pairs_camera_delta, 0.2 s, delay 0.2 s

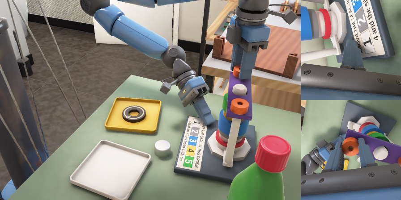R 223 -75 724, 1 82 58, 25 56 -79, 33. L 168 59 849, 43 86 -27, -27 41 87, 0. Base. Camera 1418, -1 -81 -58

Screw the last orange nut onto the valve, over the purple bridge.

R: position x=+2 y=+2 z=+1 rotation rx=+0.5 ry=+0.7 rz=+0.5 grip=+15 | L: position x=+0 y=+7 z=+6 rotation rx=+0.9 ry=-0.4 rz=+0.5 | base forward=+0 left=+0 turn_left=+0.0
